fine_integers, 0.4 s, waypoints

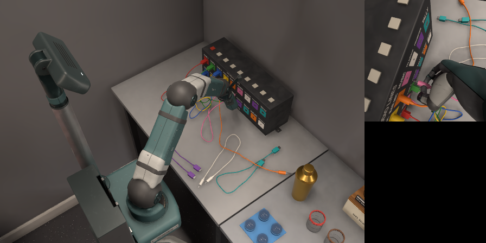R 661 313 127, 48 70 -52, 2 -61 -80, 1, tips 18 34 106, 19 56 107, 7 45 63. Base. Camera -115 -640 1497, 29 55 -78, 84 -54 -6
66126,31296,12721,-21616,2566,-5639,116,1814,3443,10589,1865,5643,10720,678,4476,6299,0,0,0

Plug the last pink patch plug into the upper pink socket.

66749,31355,12834,-22255,2785,-4873,0,1807,3648,10488,1862,5442,10619,677,4374,6628,0,0,-1
